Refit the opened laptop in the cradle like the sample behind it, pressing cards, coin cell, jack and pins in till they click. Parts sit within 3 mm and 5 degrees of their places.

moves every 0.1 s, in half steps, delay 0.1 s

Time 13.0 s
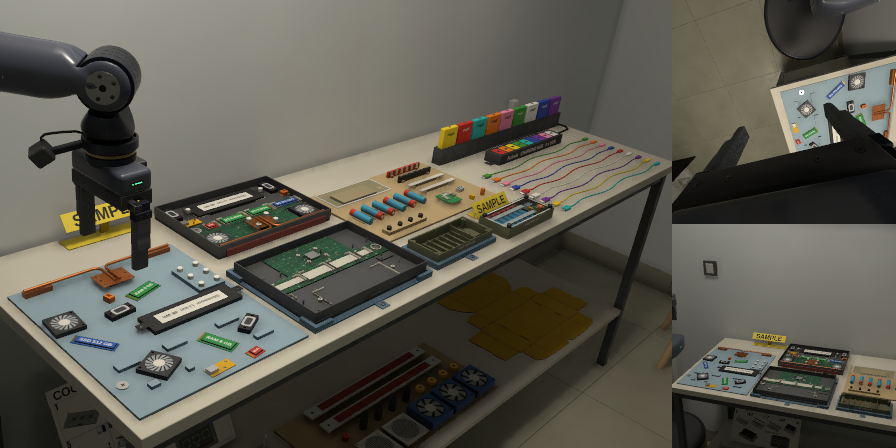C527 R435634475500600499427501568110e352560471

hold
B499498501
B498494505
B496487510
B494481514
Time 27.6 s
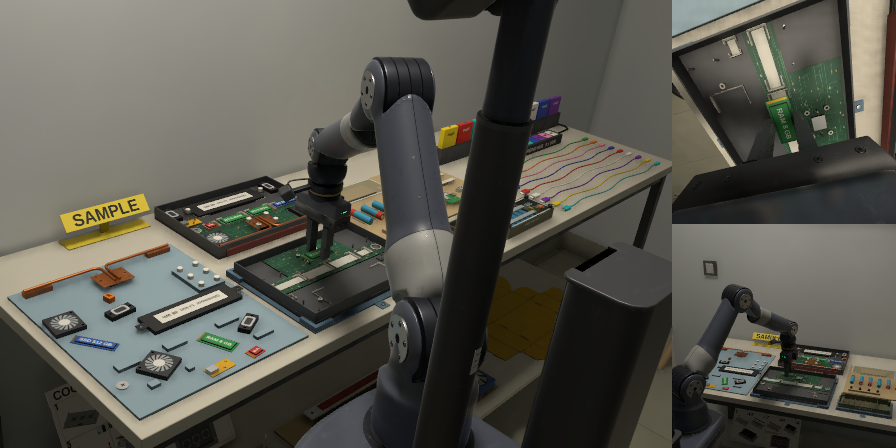C527 R511694593500600501429500571028e529586527

R500522498500500500500
R500516498
R500508500
hold
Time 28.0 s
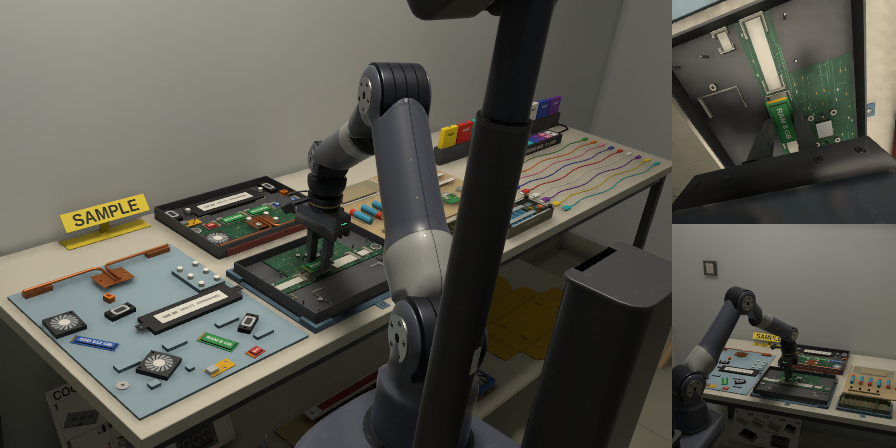C527 R511698593500600500429500571028e528587529

hold
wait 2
R500502498
R500504498
R500508498
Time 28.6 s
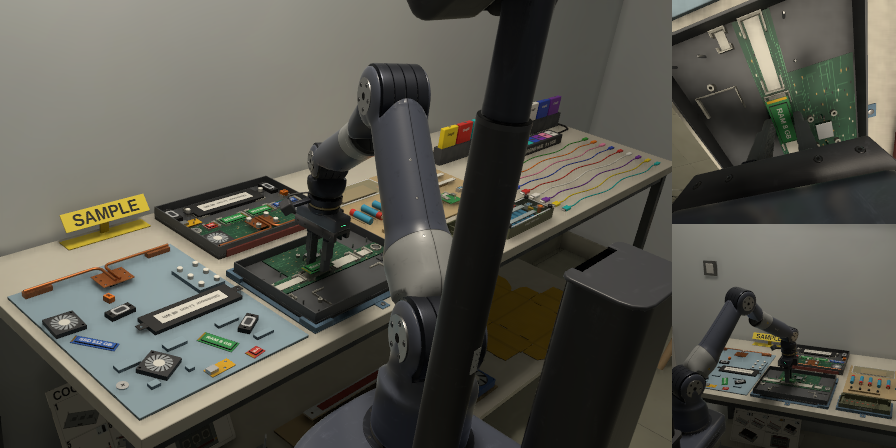C527 R510699593500600501429500571028e528588529

R500508498
R502508498
R502508498
hold
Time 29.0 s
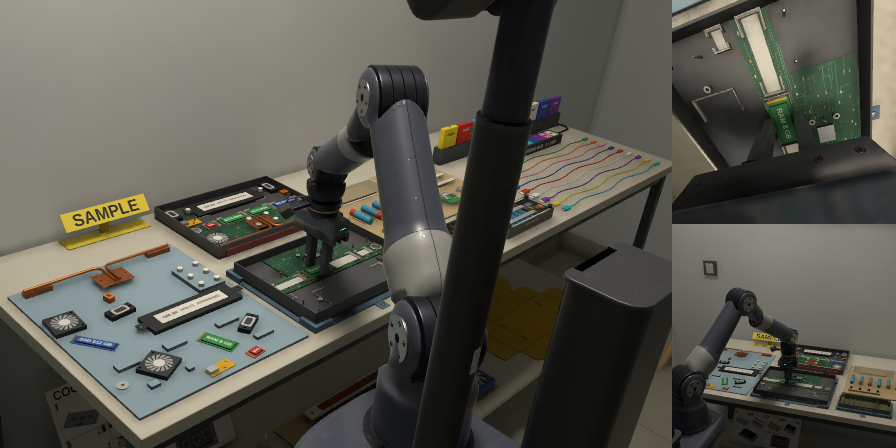C527 R510701593500600500429500571028e528589530

hold
hold
R500500500500500500510
R500500500500500500506
hold
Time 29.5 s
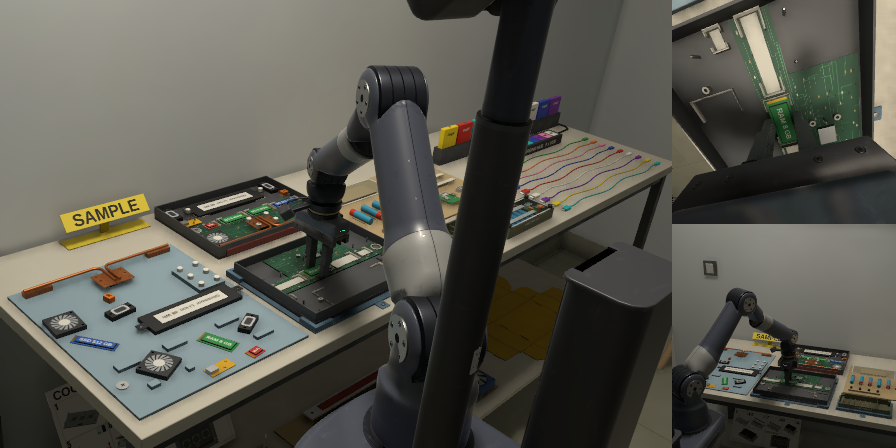C527 R510702593500600500429500571034e528589530

hold
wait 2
R502492498
R502486498
R502488500
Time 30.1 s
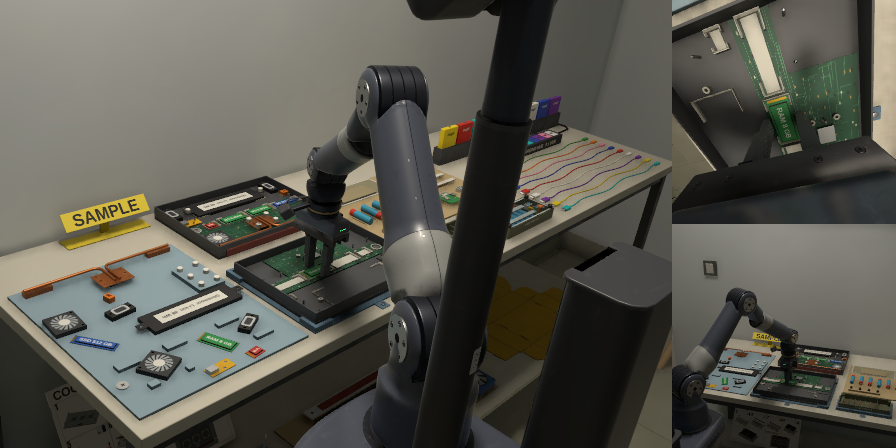C527 R511700593500600501429500571034e528588529

hold
R502498500
R502498498500500500465
hold
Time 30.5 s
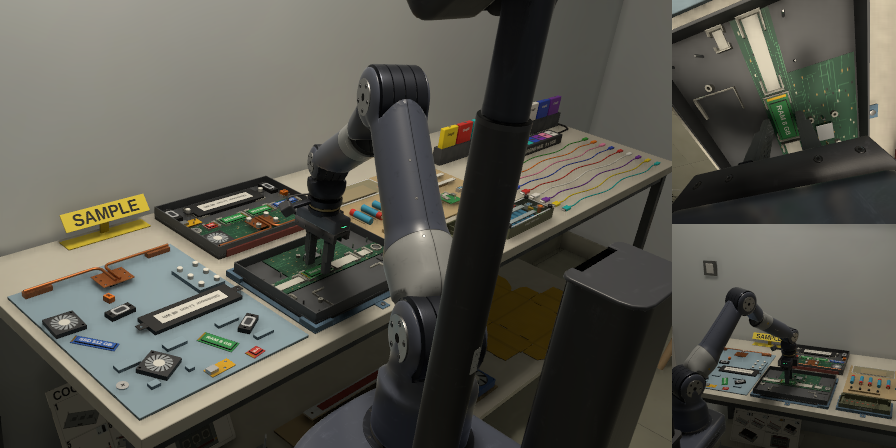C527 R511700593500600500429500571033e528588529

hold
R502500500
hold
hold
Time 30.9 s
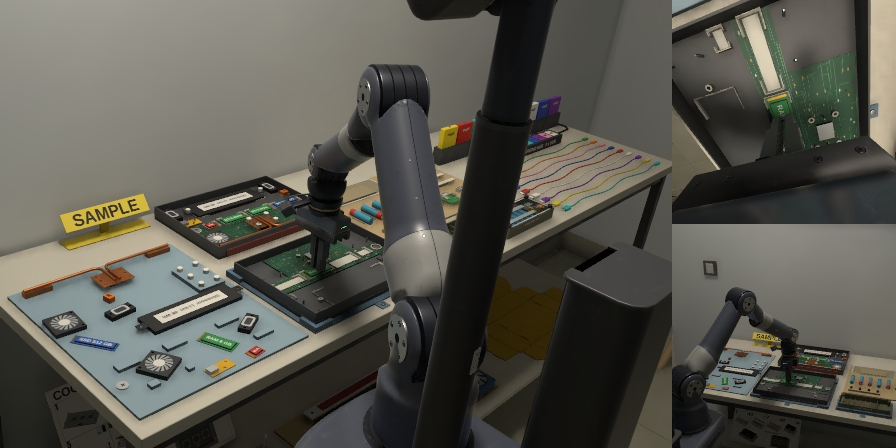C527 R511700593500600500429500571000e528588529

hold
R500502498
R500506498
R500512498
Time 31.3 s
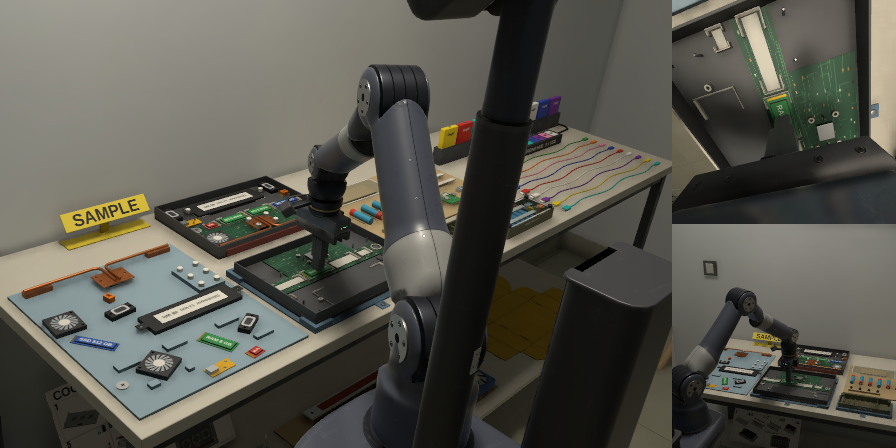C527 R511701593500600500429500571000e528588530

R502516498
R502520498
R502528498
R502532498
